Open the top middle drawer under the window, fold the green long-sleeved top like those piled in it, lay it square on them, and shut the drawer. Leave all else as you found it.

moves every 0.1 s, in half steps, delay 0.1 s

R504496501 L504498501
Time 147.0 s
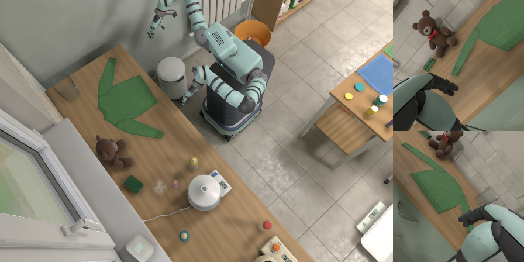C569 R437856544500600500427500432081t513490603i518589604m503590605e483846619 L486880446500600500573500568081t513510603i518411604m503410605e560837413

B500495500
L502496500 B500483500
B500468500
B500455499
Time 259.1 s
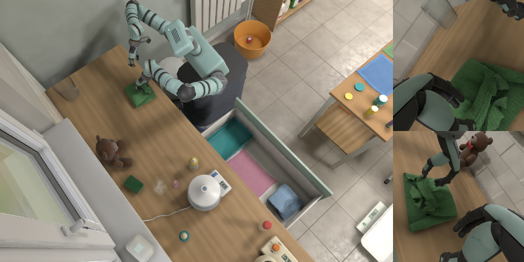C569 R401881513500600500456500410036t513515604i517564605m503564606e399861603 L415893473515599505592484535030t513482605i518439605m504439605e483829428

R485478544500506500500 L490504514503492495500
R485478544502506500500 L493508511501492494500
R485480544 L496512507501494496500
R485482544500504500500 L500512502502496499500
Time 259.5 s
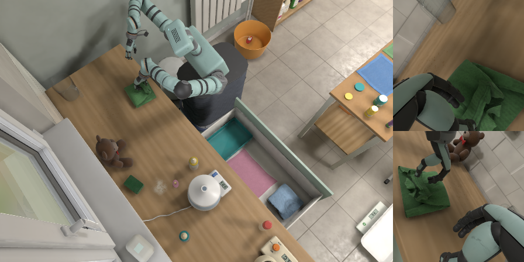C569 R397877523500600500453500412036t513515604i517564605m503564606e410855614 L413895476519598507589480540030t513482605i518439605m504439605e479829432

R485482544500506500500 L504512501
R485482546500506500500 L504512499
R485482546500506500500 L504514499
R485484546502506500500 L504514499
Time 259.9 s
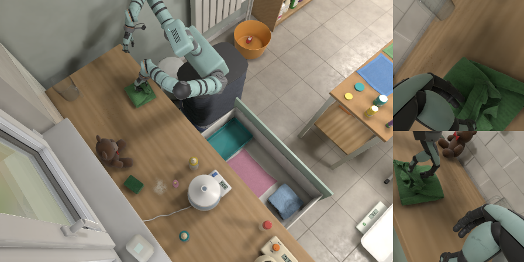C569 R393874533500600500449500414036t513515604i517564605m503564606e425848622 L413898476519598508589479540030t513482605i518439605m504439605e478831431

R486486542502504500500 L502512499
R494490525500502500500
R500494508
hold
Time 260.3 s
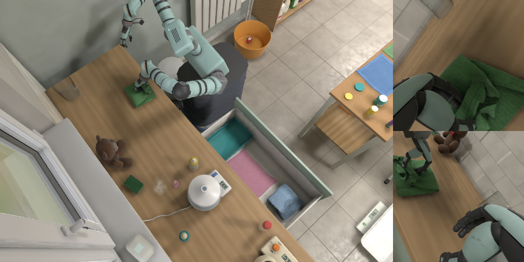C569 R390872539500600500447500415036t513515604i517564605m503564606e431847624 L413900476519598508589479540030t513482605i518439605m504439605e478832431

hold
L504498501
Lt500496500i500502500m500503500
Lt500494500i500504500m500505500
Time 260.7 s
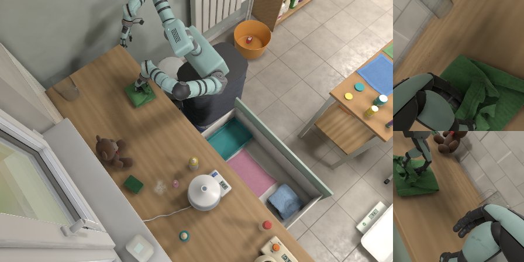C569 R390872539500600500447500415036t513515604i517564605m503564606e431847624 L413900476519598508589479540029t513481605i517440605m504440605e478832431

Lt500494500m500505500
Lt500495500i500504500m500505500
Lt500495500i500504500m500505500
Lt500495500i500504500m500505500
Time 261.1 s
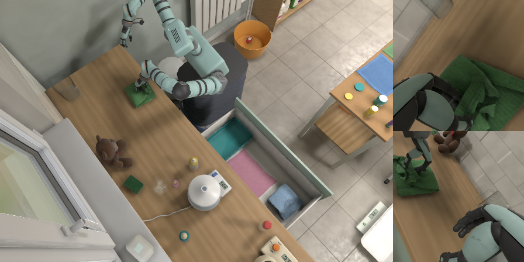C569 R390872539500600500447500415036t513515604i517564605m503564606e431847624 L413900476519598508589479540016t513475605i517445605m504446605e478832431

Lt500495500i500504500m500505500
Lt500495500i500504500m500505500
Lt500495500i500504500m500505500
Lt500495500i500504500m500505500
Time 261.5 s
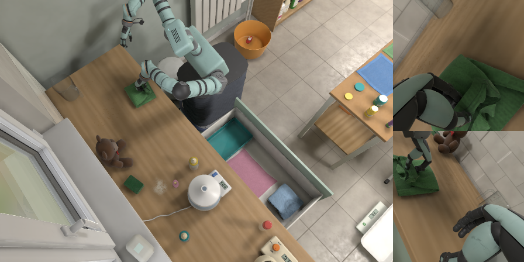C569 R390872539500600500447500415036t513515604i517564605m503564606e431847624 L413900476519598508589479540005t513469605i517450605m504453605e478832431

Lt500494500i500504500m500505500
Lt500494500i500505500m500506500
Lt500493499i500505500m500506499
Li500506500m500507499
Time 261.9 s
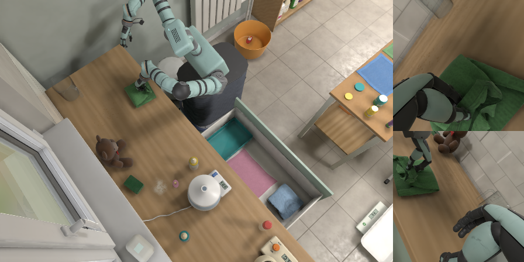C569 R390872539500600500447500415036t513515604i517564605m503564606e431847624 L413900476519598508589479540000t513467606i518452606m503456607e478832431

Lt500496498i500508498
Li500509497m500503498
Lt500488497i499506498m501505497
Lt501482495i499508497m501506496
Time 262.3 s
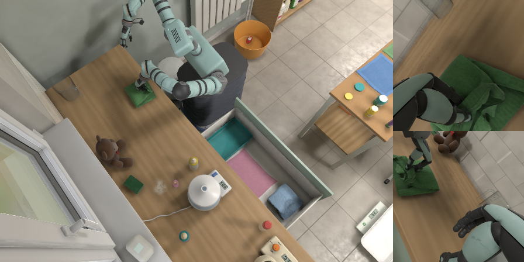C569 R390872539500600500447500415036t513515604i517564605m503564606e431847624 L413900476519598508589479540000t513468606i518455606m503458607e478832431

Lt501477493i498511496m501508496
Lt502477492
Li499513495
hold
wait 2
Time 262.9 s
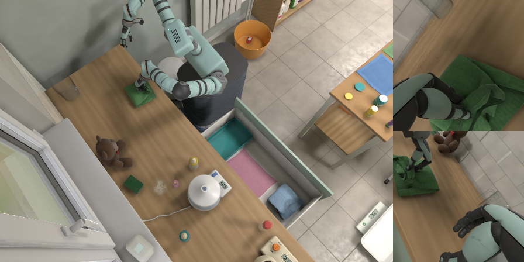C569 R390872539500600500447500415036t513515604i517564605m503564606e431847624 L414900476519598508589479540000t514466606i519454607m504457607e478832431

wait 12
L504496499
hold
hold
L502496500
hold
hold
hold
hold
hold
hold
hold
hold
L504490499497500505500
L506484501496500509500
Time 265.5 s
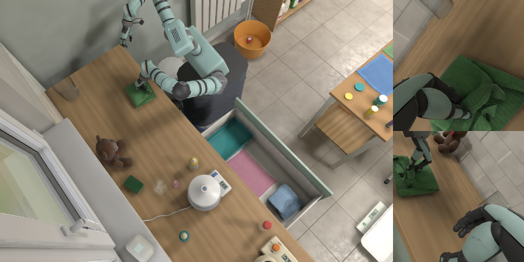C569 R390872539500600500447500415036t513515604i517564605m503564606e431847624 L413900476518598507589481541000t514466606i519454607m504457607e478831431

R504496501 L508480502495500511500
L508480502495500513500
L509482504494502515500e513482507
L511484505494502515500
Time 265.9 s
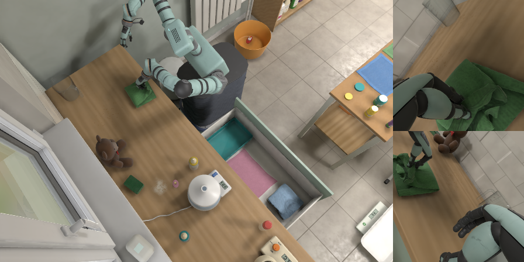C569 R390872539500600500447500415036t513515604i517564605m503564606e431847624 L414896477508600503591491541000t514466606i519454607m504457607e481827432

L511484505494500517500
L513486505492498517500
L515488506492500517500
L515488506492500517500e505494503
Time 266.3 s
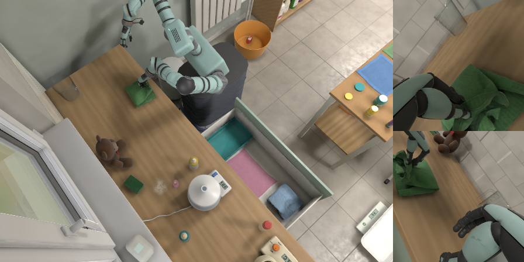C569 R390872539500600500447500415036t513515604i517564605m503564606e431847624 L416894478495600498591505541000t514466606i519454607m504457607e484823435

L511492505495500511500e500502498
L506496501
hold
hold
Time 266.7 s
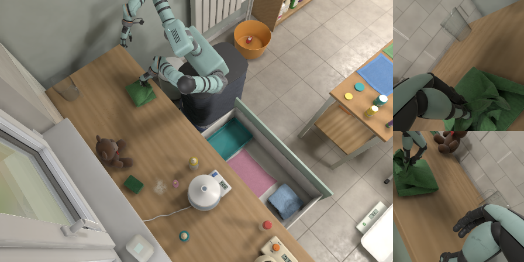C569 R390872539500600500447500415036t513515604i517564605m503564606e431847624 L417893478490599495591511541000t514466606i519454607m504457607e485823435

hold
hold
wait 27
Le485528478
Le469558458
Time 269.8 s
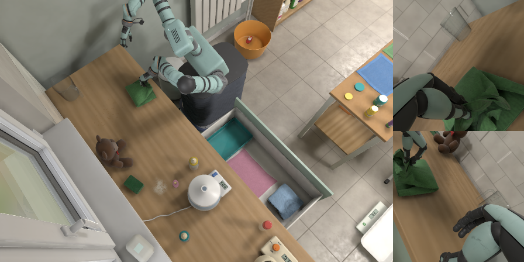C569 R390872539500600500447500415036t513515604i517564605m503564606e431847624 L417893479491599495591511541000t514466606i519454607m504457607e484825433

Le466568455
Le464574461
Le465578467
L506504501498500508500e476556480
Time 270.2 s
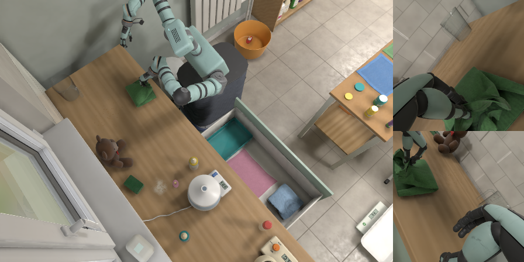C569 R390872539500600500447500415036t513515604i517564605m503564606e431847624 L417893478491599495591510541000t514466606i519454607m504457607e477840424

L507512504494500517500e486524497
L509514504490500524500e490506508
L511514505488498526500e487504511
L511516505488498524500e486500515
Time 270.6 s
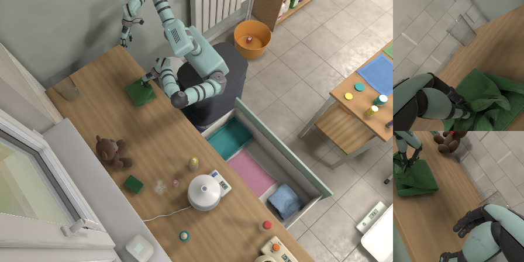C569 R390872539500600500447500415036t513515604i517564605m503564606e431847624 L418896479475596488587528540000t514466606i519454607m504458607e474843425

L510516502490500524500
L508514502490500524500
L509516504490500524500
L509514504490500524500
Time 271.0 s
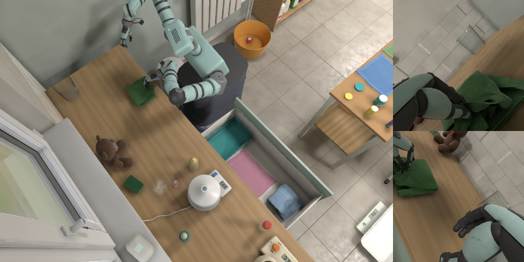C569 R390872539500600500447500415036t513515604i517564605m503564606e431847624 L419900480458589481581546537000t514466606i519453607m504458607e471842430

Re492502498 L507514504488500524500e464574496
L506510501491500519500e460640462
L503504497e479606466
hold
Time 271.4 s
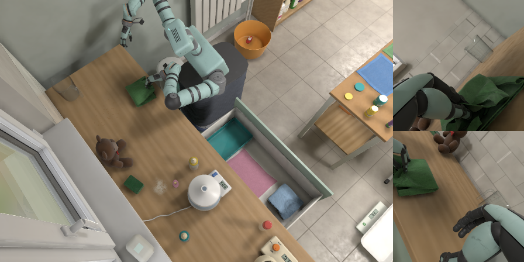C569 R390872539500600500447500415036t513515604i517564605m503564606e431847624 L419902480447581477574558534000t514465606i519453607m504458607e465860427

hold
hold
hold
hold
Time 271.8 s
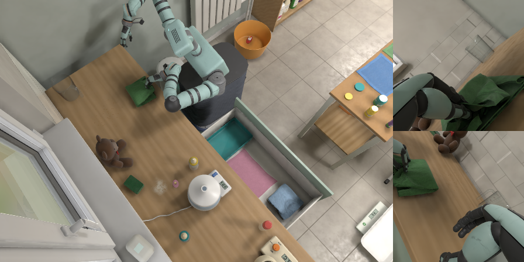C569 R390872539500600500447500415036t513515604i517564605m503564606e431847624 L419902480447581476574558534000t514465606i519453607m504458607e464860427

L502500499e499520496
Le499522494
hold
hold
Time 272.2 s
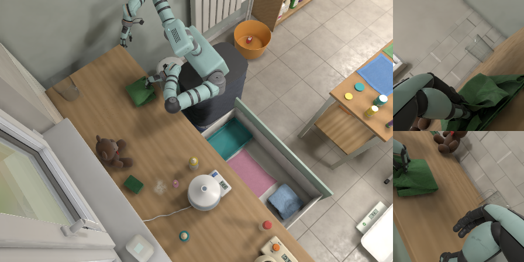C569 R390872539500600500447500415036t513515604i517564605m503564606e431847624 L419902480447581476574558534000t514465606i519453607m504458607e464862426

hold
hold
hold
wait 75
L504496501500502498500
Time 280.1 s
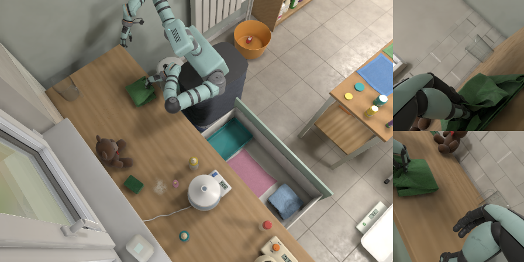C569 R390872539500600500447500415036t513515604i517564605m503564606e431847624 L419903480447581476574558534000t514465606i519453607m504458607e464862426

L504496501501502496500t500486495i499508496m500503497
L504496499501502494500t499501499i499497499m500492499
L504494499504504493500t499513499i499489499m500489498
L504494499504504493500t499516499i499489499m500485499
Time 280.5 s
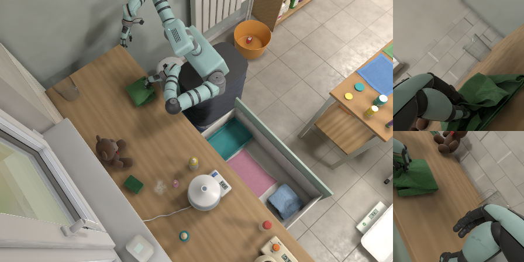C569 R390872539500600500447500415036t513515604i517564605m503564606e431847624 L419902480450584479577554533004t513467605i518450606m504452606e465863424

L506496501503502495500t499514499
L509494504502504492500t500507499m500494500
L513490507502504490500
L515488506505504487500t500501500
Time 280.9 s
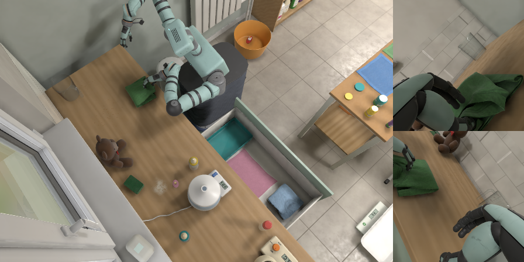C569 R390872539500600500447500415036t513515604i517564605m503564606e431847624 L421902481455587482581549532026t513480604i518441605m503441605e466863423

L511482505508504485500
L506476501508500483500
L502470500506498483500
L499466498506498485500e507490496
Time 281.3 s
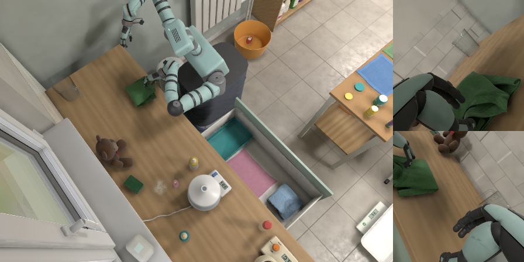C569 R390872539500600500447500415036t513515604i517564605m503564606e431847624 L422897481466593487587536534027t513481604i518441605m504441605e469860421

L497466497506496485500e505492495
L493468494506494483500e502494499
L488468491509494480500e504492499
L479470485512492474500e502498499
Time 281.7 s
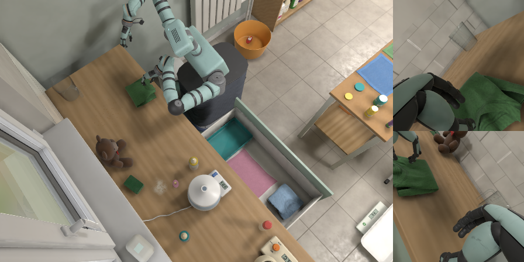C569 R390872539500600500447500415036t513515604i517564605m503564606e431847624 L420891480480598491590522539027t513481604i518441605m504441605e470857421

L468472478513490472500
L461478472512490476500
L456484469511492478500
L454488468511492480500
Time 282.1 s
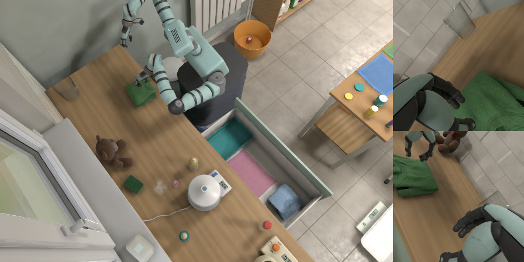C569 R390872539500600500447500415036t513515604i517564605m503564606e431847624 L412886475500600501589499546027t513481604i518441605m504441605e469857422

L458494469508494483500
L476496480504496491500
hold
hold
